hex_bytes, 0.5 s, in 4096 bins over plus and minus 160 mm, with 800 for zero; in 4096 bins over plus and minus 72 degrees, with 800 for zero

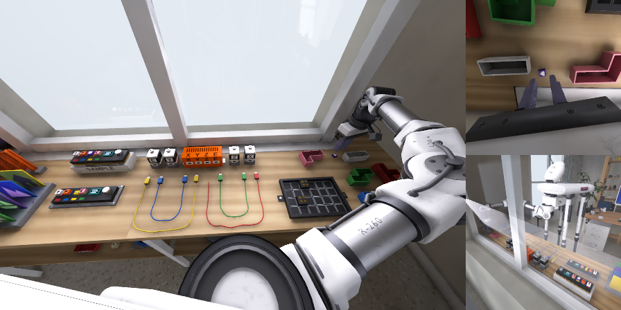R 457 467 468, -1 100 1, -95 -1 -31, 26. Base. Camera 525, 0 74 67, 100 0 0

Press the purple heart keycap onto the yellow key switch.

8047EF9ED800800800C3C800800800
